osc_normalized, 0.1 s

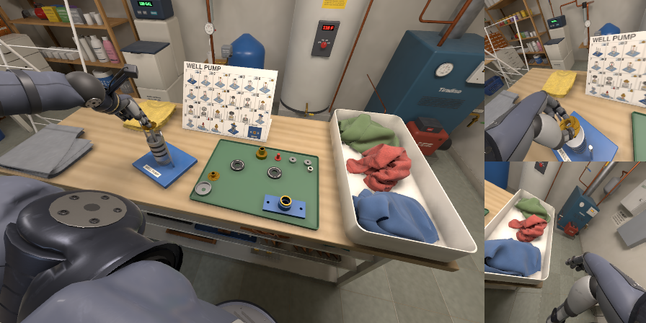R 517 -325 274, 0 0 -100, 100 0 0, 96, tips 15 -12 123, 21 106 124, 4 106 125, -13 107 122, -28 104 102. L 354 611 214, 34 -16 -93, -41 -91 0, 7, tips 16 -31 124, 16 -61 125, 7 -45 63, -10 -42 56, -22 -41 51. Base. Head 36 47. Camera 115 47 585, 55 40 -73, 59 -81 0

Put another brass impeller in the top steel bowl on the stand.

[0.000, 0.000, 0.000, 0.000, 0.000, 0.000, -1.00, 0.000, 0.000, 0.000, 0.000, 0.000, 0.000, 0.000, 0.000, 0.000, 0.000, 0.000, 0.000, 0.000, 0.000, 0.000, 0.002, -0.002, -0.036, 0.000, 0.000, 0.000, 1.00, 0.000, 0.000, 0.000, 0.000, 0.000, 0.000, 0.000, 0.000, 0.000, 0.000, 0.000, 0.000, 0.000, 0.000, 0.000, 0.000, 0.000, 0.000, 0.000, 0.000]
